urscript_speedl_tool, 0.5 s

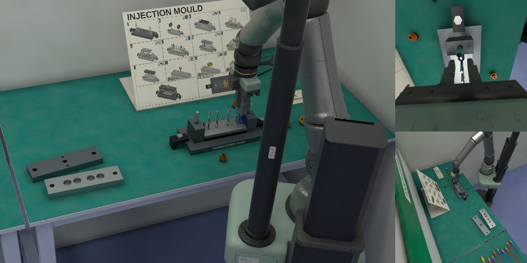R 199 1077 1532, 0 100 1, 39 1 -92, 25. Base. Camera 1173, 4 61 79, 100 -7 0

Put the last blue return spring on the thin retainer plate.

speedl(in_tool([0.112, -0.091, -0.078, -0.01, -0.01, 0.05]), a=5)
rq_move(182)
set_base([0.000, 0.000, 0.000])
